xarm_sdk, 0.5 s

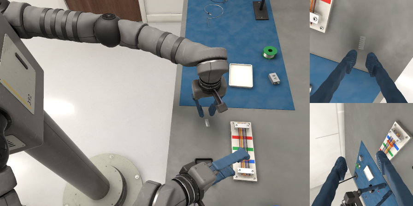R 596 -362 1023, 86 26 -44, -42 -13 -90, 60. L 623 -123 901, 0 0 -100, -99 17 0, 19. Camera 409 -544 1642, 5 57 -82, 96 -26 -12
right.set_servo_cartesian([596.0, -362.1, 1023.0, -115.9, 0.0, -72.9])
right.set_gripper_position(412)
left.set_servo_cartesian([622.8, -122.6, 901.0, -180.0, 0.1, -99.8])
left.set_gripper_position(130)

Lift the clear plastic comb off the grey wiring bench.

right.set_servo_cartesian([605.0, -363.5, 1017.4, -120.1, -42.2, -49.7])
left.set_servo_cartesian([622.7, -122.7, 901.1, -180.0, 0.1, -99.8])
